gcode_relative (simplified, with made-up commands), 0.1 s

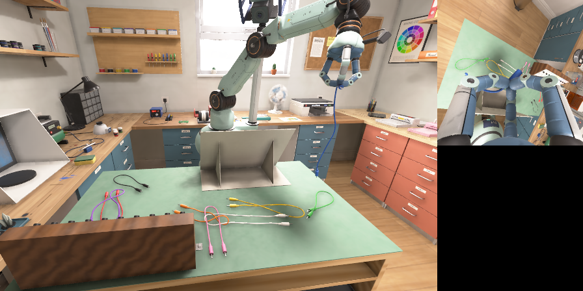R 598 246 1290, 38 -24 -89, -7 -97 23, 2, tips 0 -10 133, 7 3 130, -6 6 134. Base. Camera 1142 -177 1339, -92 12 -38, 13 99 1

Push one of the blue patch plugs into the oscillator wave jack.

G91 G1 X0.0 Y0.0 Z0.0 A0.0 B0.0 C0.0 S0.0
